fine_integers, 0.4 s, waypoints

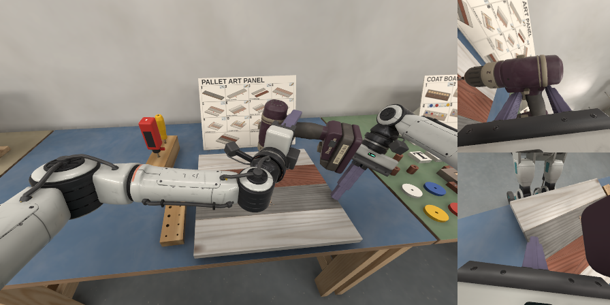R 503 -333 52, -29 41 -87, 48 85 24, 0. L 579 -174 253, 86 -50 -4, 3 -2 100, 59. Base. Head 0 40. Camera 154 0 516, 77 0 -64, 0 -100 0
50343,-33320,5203,-6133,-26397,-4802,0,57936,-17432,25335,14485,8313,8044,5920,0,0,0,-10,6987

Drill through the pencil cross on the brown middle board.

50289,-33348,4804,-6130,-26431,-4752,0,58037,-17235,24832,14413,8495,7910,4948,23,10,5,-23,6987
